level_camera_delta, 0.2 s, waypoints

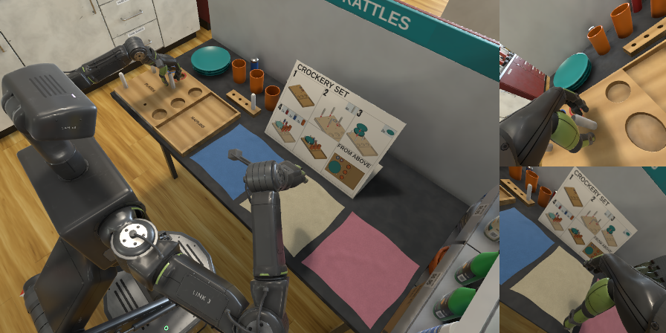R 83 752 446, -1 100 -1, 65 1 76, 96, tips 15 -12 123, 21 106 124, 4 106 125, -13 107 122, -28 104 102. L -329 885 1061, 1 100 -1, -66 0 -75, 38, tips 15 -16 124, 25 -70 126, 6 -69 125, -10 -42 58, -22 -41 53. Base. Camera 1753, 0 82 57, 100 0 0

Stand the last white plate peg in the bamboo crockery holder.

R500500500 L500500500500500500502t500497500i499496499m500494500r500501505l501501503
